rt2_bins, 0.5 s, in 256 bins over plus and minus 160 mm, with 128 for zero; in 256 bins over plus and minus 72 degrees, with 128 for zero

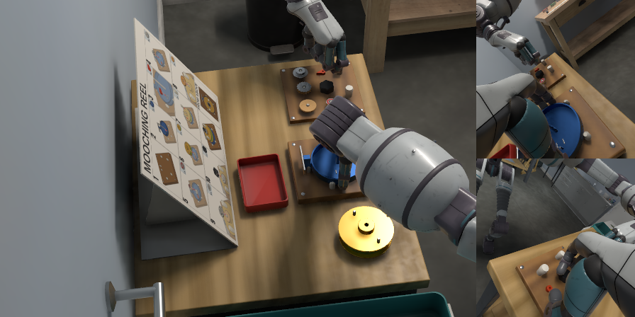R 697 98 41, 2 9 -100, -79 61 4, 17, tips 24 32 133, 25 84 135, 9 54 93. L 595 359 43, 0 0 -100, -31 95 0, 108, tips 20 7 153, 30 -121 155, 5 -122 154. Camera 399 1415 1311, 24 -60 -76, -95 -30 -6

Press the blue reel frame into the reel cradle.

0 128 128 110 128 128 128 240 128 132 128 129 121 128 128 128 128 128 128 128 128 128 128 0 128 137 126 128 121 127 128 120 128
